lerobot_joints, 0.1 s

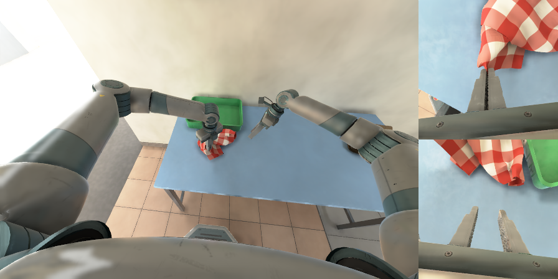R joints 66 40 -76 86 87 -73 -22, 660 -192 171, 0 34 -94, 90 -42 -15, 40. L joints 81 19 -107 96 77 -73 123, 576 47 128, 3 3 -100, 66 -75 0, 2. Torso joints 860. Base. Head 5 52. Camera 132 5 778, 61 5 -79, 9 -100 0
{"right_j1.pos": 66.2, "right_j2.pos": 40.2, "right_j3.pos": -75.6, "right_j4.pos": 86.3, "right_j5.pos": 86.7, "right_j6.pos": -73.5, "right_j7.pos": -22.0, "right_grip.pos": 32, "left_j1.pos": 81.2, "left_j2.pos": 18.8, "left_j3.pos": -107.1, "left_j4.pos": 96.4, "left_j5.pos": 76.5, "left_j6.pos": -72.6, "left_j7.pos": 123.0, "left_grip.pos": 2, "t1.pos": 860.4, "forward.pos": 0.0, "left.pos": 0.0, "turn_left.pos": 0.0, "pan.pos": 5.1, "tilt.pos": 52.1}

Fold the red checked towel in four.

{"right_j1.pos": 66.2, "right_j2.pos": 40.2, "right_j3.pos": -75.6, "right_j4.pos": 86.4, "right_j5.pos": 86.6, "right_j6.pos": -73.5, "right_j7.pos": -22.0, "right_grip.pos": 32, "left_j1.pos": 85.5, "left_j2.pos": 20.6, "left_j3.pos": -105.7, "left_j4.pos": 99.7, "left_j5.pos": 81.8, "left_j6.pos": -74.5, "left_j7.pos": 118.6, "left_grip.pos": 0, "t1.pos": 860.2, "forward.pos": 0.0, "left.pos": 0.0, "turn_left.pos": 0.0, "pan.pos": 5.1, "tilt.pos": 52.1}
